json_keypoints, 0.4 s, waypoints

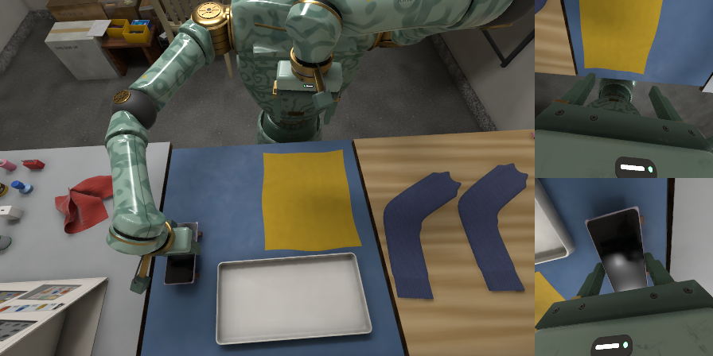R 668 -317 848, 0 1 -100, 5 -100 -1, 70. L 423 -24 1043, -1 0 -100, -9 -100 0, 95. Base. Camera 781 -92 1453, -46 -2 -89, 1 100 -2
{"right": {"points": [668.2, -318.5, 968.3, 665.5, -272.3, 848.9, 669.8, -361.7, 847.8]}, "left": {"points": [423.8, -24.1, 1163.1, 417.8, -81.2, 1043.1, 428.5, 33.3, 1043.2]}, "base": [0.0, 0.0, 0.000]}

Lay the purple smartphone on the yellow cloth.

{"right": {"points": [637.2, -239.2, 981.5, 619.7, -201.3, 862.1, 651.4, -274.8, 860.9]}, "left": {"points": [482.1, 50.9, 1140.8, 459.6, 8.7, 1020.9, 504.8, 92.3, 1020.7]}, "base": [-0.1, 0.0, 0.000]}
